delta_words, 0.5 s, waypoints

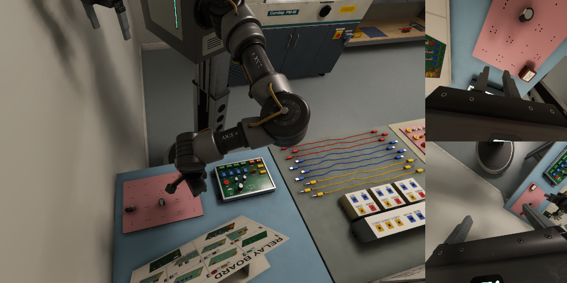R -285 300 625, 0 100 0, 88 0 -47, 110. L -35 714 311, 0 100 0, -48 0 88, 30. Camera 813, 4 80 60, 100 -5 0

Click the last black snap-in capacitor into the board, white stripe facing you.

R right 0 tipaway 0 L left 104 down 19 near 20 tipaway 0
